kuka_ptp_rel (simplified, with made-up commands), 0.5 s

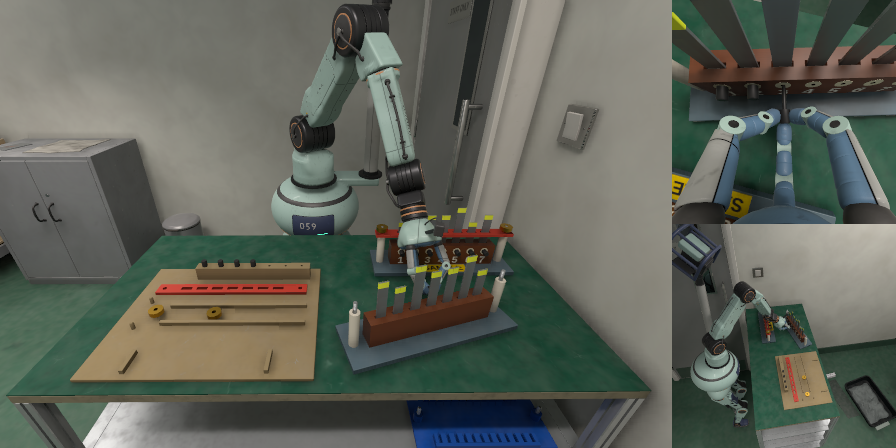R joints -33 34 117 49 -17 85, 508 276 54, 59 15 -80, -17 -94 -30, 8, tips 0 -13 147, 12 8 146, -8 5 144. Torso joints 313. Base. Camera 1039 66 493, -88 1 -47, 1 100 0

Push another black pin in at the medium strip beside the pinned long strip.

PTP_REL {A1 0.18, A2 0.50, A3 -1.06, A4 1.11, A5 0.46, A6 -1.31}
GRIP(0.0)
SET_thumb({thumb_x 0.0, thumb_y 1.8, thumb_z -1.1})
SET_index({index_x 0.3, index_y -1.8, index_z -1.0})
